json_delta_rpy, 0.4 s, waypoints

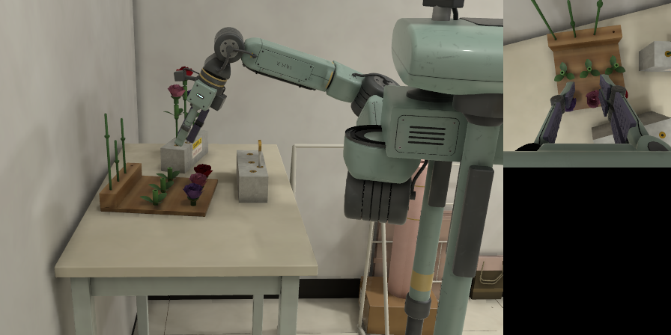R 668 -298 168, 44 -2 -90, -5 -100 0, 42. Base. Camera 306 953 531, 15 -93 -32, -99 -16 2

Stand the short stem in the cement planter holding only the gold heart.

{"arm": {"position": {"x": 114.0, "y": 36.6, "z": -19.2}, "rotation": {"roll": -0.3, "pitch": -0.7, "yaw": -7.2}, "grip": 0.20}, "base": {"forward": -0.1, "left": -0.2, "turn_left": 0.0}}
